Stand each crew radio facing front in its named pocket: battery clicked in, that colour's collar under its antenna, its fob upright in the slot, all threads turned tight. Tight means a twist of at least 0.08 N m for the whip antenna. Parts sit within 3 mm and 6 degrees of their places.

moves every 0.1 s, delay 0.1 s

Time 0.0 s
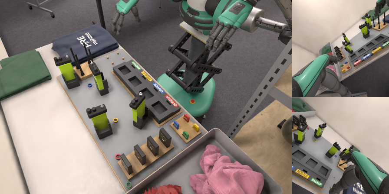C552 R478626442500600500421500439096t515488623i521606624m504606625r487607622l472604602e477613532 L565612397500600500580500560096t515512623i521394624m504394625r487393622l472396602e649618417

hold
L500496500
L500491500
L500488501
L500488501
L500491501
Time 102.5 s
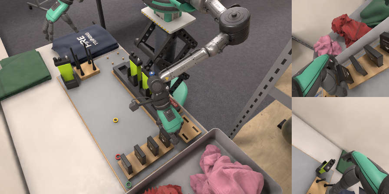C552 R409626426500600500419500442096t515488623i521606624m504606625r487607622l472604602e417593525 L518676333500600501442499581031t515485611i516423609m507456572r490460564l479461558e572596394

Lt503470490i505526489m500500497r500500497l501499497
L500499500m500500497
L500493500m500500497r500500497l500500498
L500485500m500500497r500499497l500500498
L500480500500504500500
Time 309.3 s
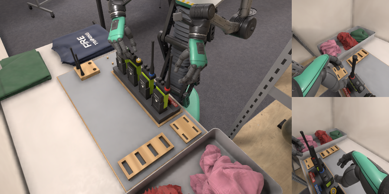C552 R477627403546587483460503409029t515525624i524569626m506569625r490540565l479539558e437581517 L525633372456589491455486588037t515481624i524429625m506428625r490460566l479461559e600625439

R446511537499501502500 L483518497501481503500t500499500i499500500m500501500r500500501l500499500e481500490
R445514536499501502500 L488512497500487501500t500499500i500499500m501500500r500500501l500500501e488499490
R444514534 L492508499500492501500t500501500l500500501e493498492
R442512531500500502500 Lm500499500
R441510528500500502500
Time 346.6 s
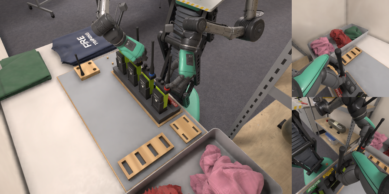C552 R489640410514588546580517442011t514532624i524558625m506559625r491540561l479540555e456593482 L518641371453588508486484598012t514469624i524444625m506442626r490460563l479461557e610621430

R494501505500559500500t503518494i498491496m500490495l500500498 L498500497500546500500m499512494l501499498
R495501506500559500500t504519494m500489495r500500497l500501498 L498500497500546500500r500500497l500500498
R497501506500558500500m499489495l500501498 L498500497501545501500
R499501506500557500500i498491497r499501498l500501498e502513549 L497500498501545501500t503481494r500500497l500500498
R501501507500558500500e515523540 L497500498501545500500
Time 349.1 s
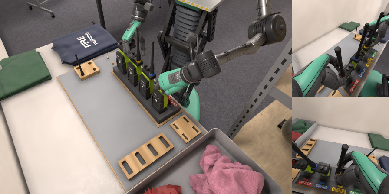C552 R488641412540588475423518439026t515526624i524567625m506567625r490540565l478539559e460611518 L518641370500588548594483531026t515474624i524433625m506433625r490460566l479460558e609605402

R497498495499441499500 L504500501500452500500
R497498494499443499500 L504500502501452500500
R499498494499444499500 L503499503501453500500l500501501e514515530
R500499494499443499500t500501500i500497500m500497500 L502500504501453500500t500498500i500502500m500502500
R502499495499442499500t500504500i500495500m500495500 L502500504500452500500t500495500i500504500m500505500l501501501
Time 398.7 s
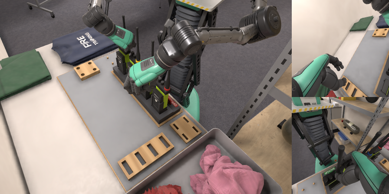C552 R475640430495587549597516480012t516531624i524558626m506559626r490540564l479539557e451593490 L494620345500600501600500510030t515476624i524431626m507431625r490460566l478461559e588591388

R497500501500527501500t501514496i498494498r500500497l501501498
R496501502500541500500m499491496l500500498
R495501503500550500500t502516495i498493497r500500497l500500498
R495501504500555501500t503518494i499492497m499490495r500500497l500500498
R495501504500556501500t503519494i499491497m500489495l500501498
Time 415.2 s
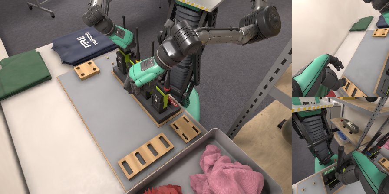C552 R474640430495588548596517478011t514533624i524559626m506560625r490540563l479539557e451594491 L494620345500600501600500510030t515476624i524431626m507431625r490460566l478461559e588591388

R497500500500525500500m500491496r500500497
R496500502500541500500t503517495i498491497r500500497l500500498
R496501503500552500500t504518494m500490495r500500497l500500498
R495500504500557500500t505520493i497490496l500501498e496510563
R496500505500558500500r500501498
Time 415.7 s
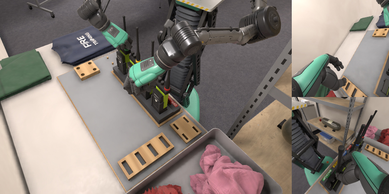C552 R474640430524587542566517427011t513533624i524559626m506559625r491540559l479539553e446597512 L494621345500600501600500510030t515476624i524431626m507431625r490460566l478461559e588591388

R497501506500558500500i498489496m499489495l500501499
R499501506500558501500r499501499l500501499
R501501506500557500500e513500551
R502501506500556500500t506520493r500501499l500501499e524513540
R503501506500556500500e530522528
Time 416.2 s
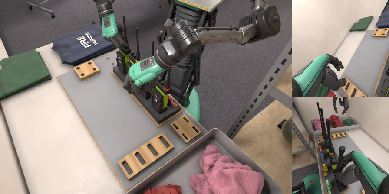C552 R473640431548588501471517406010t513533624i524558626m506559625r490541557l479541551e451597540 L494620346500600501600500510030t515476624i524431626m507431625r490460566l478461559e588591388

R503502505501557501500
R504501504501559501500r499501499
R504501503500559500500
R505500502500556500500t503510497i498495498m500494497r500501500
R504500501501549500500t499500500i499500500m500501500r501499500
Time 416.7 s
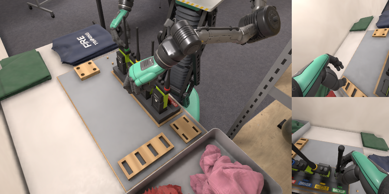C552 R473640432526587459405517475010t514533624i524558626m506559625r490542556l478541551e472616539 L494620346500600501600500510030t515476624i524431626m507431625r490460566l478461559e588591388

R504500499501535501500t500499500i500501500e531521468
R502500499501517501500t501498500i501501500m500502500
Rt501498500i500502500m500502500
Rt501498500i500503500m500503500
R500500500500500500500t501494500i500507500m500507500r500499502l500498502
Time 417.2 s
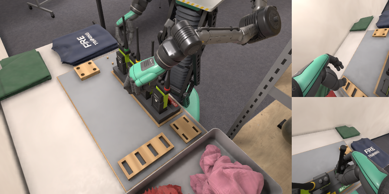C552 R474640432507588453402516515016t513530624i524561626m506562625r491541556l478541551e480621531 L494620345500600501600500510030t515476624i524431626m507431625r490460566l478461559e588591388

Rt502494500m500505500r499499506l500498505
Rt501497500i499504500r499499505l500499504
Rt501500500l500500503
R500499500500497500500r500500502
R499500500500484500500t500501500r500500502l500500502
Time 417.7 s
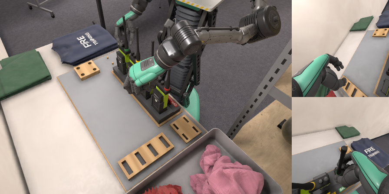C552 R474640432507588453402516515027t515525624i524568626m506567625r490540562l478540556e480621531 L494620345500600501600500510030t515476624i524431626m507431625r490460566l478461559e588591388

R497501500500468499500r500500502
R496501500500453499500r500500502l501500502e456468535
R496500499500444499500r500500502e448457531
R496499497500441499500r500500502l501500502
R496498495499440499500
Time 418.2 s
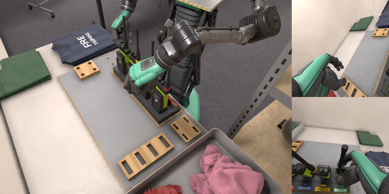C552 R474641432537588471417517447026t515526624i523568626m506567625r490540565l479540558e460605543 L494620346500600501600500510030t515476624i524431626m507431625r490460566l478461559e588591388

R497498494499442499500
R498498494499443499500
R499498494499442499500
R501498494498441499500t500502500i500496500m500498500
R503498494499440499500t500505500i500493500m500495500
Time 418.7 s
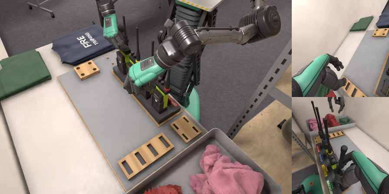C552 R473640431545588517503518402026t515526624i523568626m506567625r490540566l479539559e448598528 L494620345500600501600500510030t515476624i524431626m507431625r490460566l478461559e588591388

R504499494499440499500t500505500m500495500
R504499495499440500500t500505500i500493499m500495500
R505499497499441500500t500504500i500493500m500495500
R505498498500447500500t500499500i500494500m500495500
R504498499500455500500i500500499m500495500e506485456
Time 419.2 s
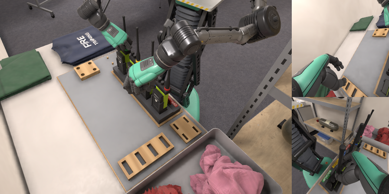C552 R474640430509588547587516454014t515530625i524558626m506560626r490540566l479539559e450596496 L494621345500600501600500510030t515476624i524431626m507431625r490460566l478461559e588591388

R502499500500472501500t501509498i499495498m500498499e501486475
R500499501500489501500t501519495i499493497m500497497r500500497l500500498
Rt502524492i498489496m500493495
R499500501500502500500r500500497l501500497
R499500500500514500500t503520493i497487495m499489495r500500497
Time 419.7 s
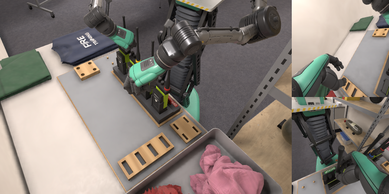C552 R474640430492588548598516485011t514533624i524558626m507560625r490540563l479540557e451592489 L494620345500600501600500510030t515476624i524431626m507431625r490460566l478461559e588591388

R498500500500529500500r500500497l501501498
R496500501500543500500r500500497l500500498
R495501503500551500500
R495501504500555500500t506520493r500501497l500500498
R496501505500555501500
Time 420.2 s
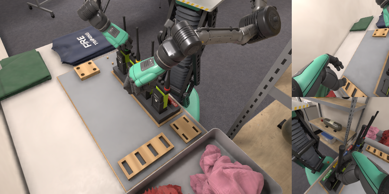C552 R474640430523587543569517429010t513533624i524558626m506559625r490540560l479540554e446596511 L494620345500600501600500510030t515476624i524431626m507431625r490460566l478461559e588591388

R497501505500555501500
R498501505500555500500r500501498l500501498
R499501506500554500500e506494551
R501501506501553500500
R502502506501553500500t506520493r499501499l500501499
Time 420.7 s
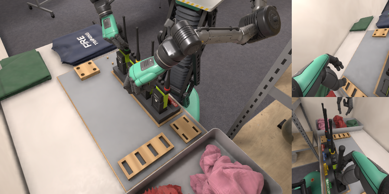C552 R473640431548588505480517404010t514533624i524558626m506559625r490541557l478541551e447594538 L494620346500600501600500510030t515476624i524431626m507431625r490460566l478461559e588591388

R503502505501552500500
R504502504500553500500
R505501503500555500500
R505501503501556500500
R505501502501556500500t506518494i497489496m499490496r500501500
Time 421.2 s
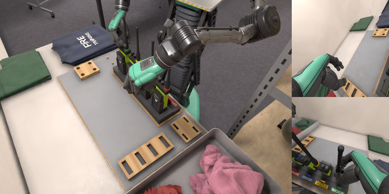C552 R473640432532587463410517461010t514533624i524558626m506559625r490542556l478542551e462608540 L494620346500600501600500510030t515476624i524431626m507431625r490460566l478461559e588591388

R505501500501551500500t503508498i499495498m500496498
R506501499501544500500t500499500i501500500m501500500r500499500e540529456
R505500499502529500500i500501500m500501500r500499500
R502500499501513500500t500499500i500502500m500502500
R500500499501503500500t501498500i499502500m500503500
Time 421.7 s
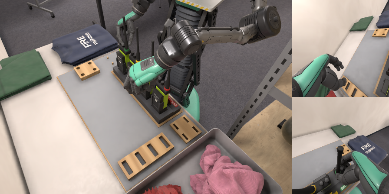C552 R474640432500587451406517531014t513531624i525559626m506561625r490542556l478542551e478621525 L494620345500600501600500510030t515476624i524431626m507431625r490460566l478461559e588591388

Rt501496500i500504500m500504500
Rt501494500i500508500m500507500r500499502l500498504
R501500500t501497500m500505500r500499506l500499503
Ri499504500r500499505l501498506
Rl501500503
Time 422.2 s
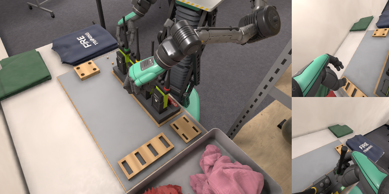C552 R474640432500588452407517531027t514526624i524567626m506568625r490540560l478540554e478621525 L494620345500600501600500510030t515476624i524431626m507431625r490460566l478461559e588591388

R500500500500496501500m500499500r500501504l500500503
R498501501499482503500l500500502
R497502501499466505500r500500502
R496502501498453505500r500500502e455463547
R496502500497446505500l501500501e448449548
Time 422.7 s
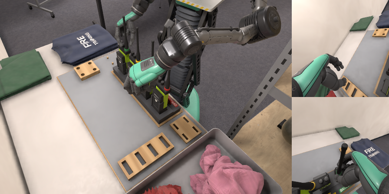C552 R474641431511588453401512500026t515526624i523568626m506567625r490541564l478540558e467614536 L494620345500600501600500510030t515476624i524431626m507431625r490460566l478461559e588591388

R496502500495442504500r500499501e449440541
R497501499495444503500r500499501e456441526
R497499498497450501500l500499501
R497497496498456500500
R496498496499459499500
